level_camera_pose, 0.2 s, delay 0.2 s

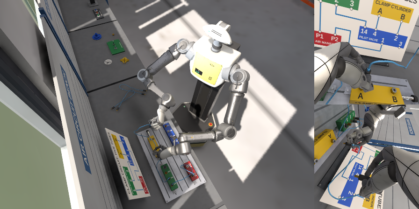R -49 1172 572, -81 52 -27, 29 -4 -96, 2, tips 18 38 122, 19 62 123, 7 49 67, -11 47 60. L -3 1280 449, -47 69 55, 74 -3 67, 1, tips 18 -40 122, 18 -65 124, 7 -49 67, -11 -46 60. Base. Camera 1406, 0 84 54, 100 0 0
R488793393419552473529496404002t500500500i500500500m500500500r500500500 L499820362453569555574497567001t500500500i500500500m500500500r500500500 B500500500

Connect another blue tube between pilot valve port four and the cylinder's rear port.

R488793393419552473529496404000t495513495i502488494 L500828362454569556576497565000t504473485i505523487
